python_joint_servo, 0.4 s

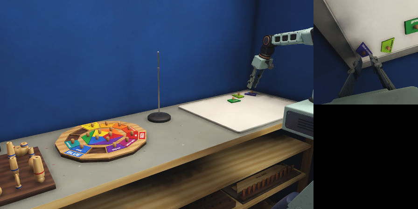R joints 60 82 71 48 -66 62 -12, 666 -411 72, 35 -1 -94, 7 100 2, 29. Torso joints 360. Base. Camera -355 921 448, 81 -51 -30, -54 -84 -2
arm.servo_j([1.040, 1.428, 1.238, 0.840, -1.151, 1.078, -0.204])
arm.gripper.move(0.029)
torso.move(0.360)
base.move(0.000, 0.000, 0.000)

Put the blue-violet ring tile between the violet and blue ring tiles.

arm.servo_j([1.031, 1.440, 1.228, 0.823, -1.155, 1.063, -0.204])
